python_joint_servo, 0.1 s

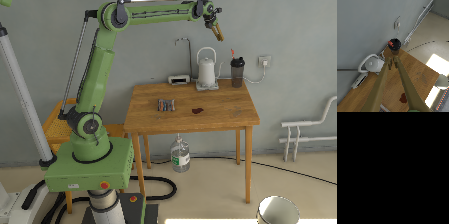R joints 50 30 99 4 57 -8, 667 -715 1138, 38 -38 -84, -68 -73 3, 4. Torso joints 173. Camera -1127 -501 1757, 85 7 -53, 3 -100 -9
arm.servo_j([0.872, 0.527, 1.726, 0.061, 0.993, -0.142])
arm.gripper.move(0.004)
torso.move(0.173)

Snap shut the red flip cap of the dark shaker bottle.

arm.servo_j([0.847, 0.613, 1.733, 0.017, 0.915, -0.007])
arm.gripper.move(0.000)
